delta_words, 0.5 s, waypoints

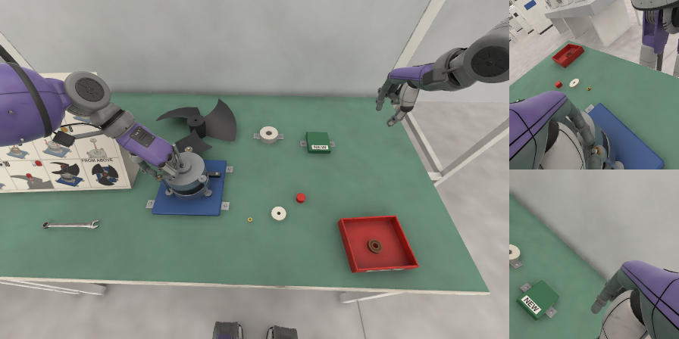R 304 334 393, 0 100 0, -15 0 99, 22, tips 15 21 124, 15 73 126, 7 43 74, -10 40 66. L -230 447 289, -7 100 -4, -96 -6 27, 6, tips 18 -32 106, 18 -62 108, 6 -43 74, -10 -40 66. Base. Head 4 55. Camera 536, 0 82 57, 100 0 0

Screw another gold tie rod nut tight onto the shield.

R right 0t500500500i500499500m500501499r500500500 L left 3 down 1 away 1 ccw 52 close 1t500500500i500500500m500500500r500500499 B500500500
